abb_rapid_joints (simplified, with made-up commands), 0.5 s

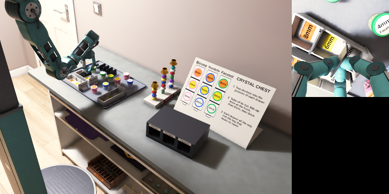R joints -8 12 104 41 -105 114, 433 121 929, 0 0 -100, -1 -100 0, 1, tips 0 -10 153, 7 4 151, -7 4 152. Torso joints 765. Base. Camera -388 -1073 1728, 62 54 -57, 68 -74 3
MoveAbsJ [-8.1,12.4,104.4,41.2,-105.1,113.9], v10, fine, tool0;
g_MoveTo 1.0;
Set_thumb [0.0,-10.4,152.8];
Set_index [7.0,4.1,150.8];
Set_middle [-6.8,3.9,151.6];
Set_torso [764.9];
Set_base [0.0,0.0,0.0];

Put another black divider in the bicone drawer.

MoveAbsJ [-5.6,11.3,102.4,45.3,-103.2,110.6], v40, fine, tool0;
g_MoveTo 0.0;
Set_thumb [0.0,2.0,146.7];
Set_index [-1.0,-3.9,145.8];
Set_middle [1.2,-6.1,145.6];
